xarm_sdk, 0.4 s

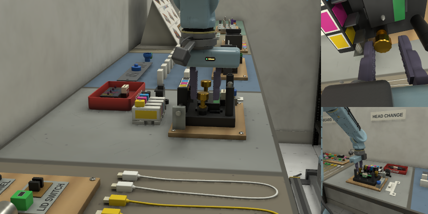R 458 88 924, 0 0 -100, -100 4 0, 30. Base. Camera 406 961 1141, 13 -95 -27, -99 -14 -1
arm.set_servo_cartesian([457.7, 87.6, 924.4, -179.9, -0.1, -92.3])
arm.set_gripper_position(359)
base.move(0.0, 0.0, 0.0)

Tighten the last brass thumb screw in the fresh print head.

arm.set_servo_cartesian([454.6, 95.8, 924.5, -179.9, -0.1, -43.2])
arm.set_gripper_position(323)
base.move(0.0, -0.2, 0.0)
